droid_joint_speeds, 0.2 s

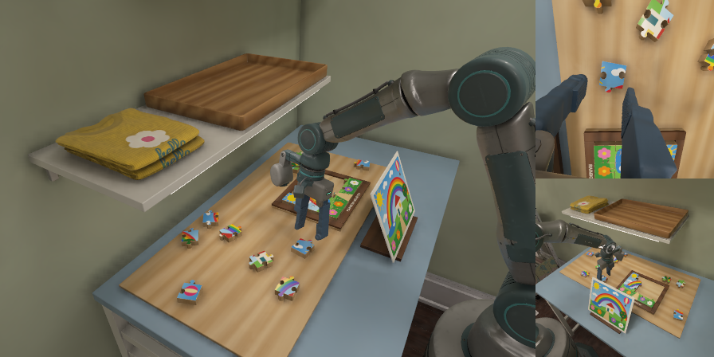R joints -2 21 106 13 52 85, 543 63 67, 1 18 -98, 100 -1 1, 57. Torso joints 18. Base. Camera 75 653 694, 60 -59 -54, -71 -71 -1

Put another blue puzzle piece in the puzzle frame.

[-0.15, 0.07, 0.02, 0.01, -0.06, -0.16, 0.37, 0.000, 0.000, 0.000, 0.00]
